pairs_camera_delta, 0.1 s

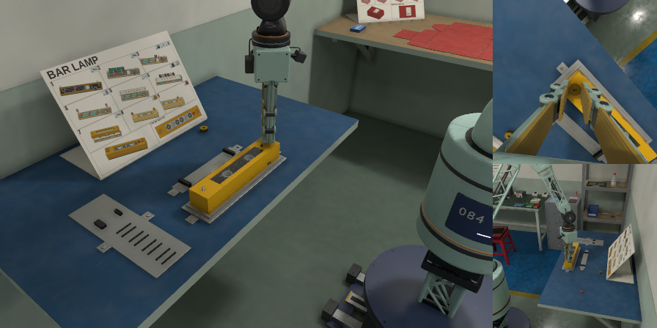R 58 -88 1048, 0 82 57, 3 57 -82, 25. Base. Camera 1408, 0 -82 -58

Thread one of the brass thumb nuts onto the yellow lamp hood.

position x=+0 y=+0 z=+0 rotation rx=+0.0 ry=+0.4 rz=+0.3 grip=+15 | base forward=+0 left=+0 turn_left=+0.0
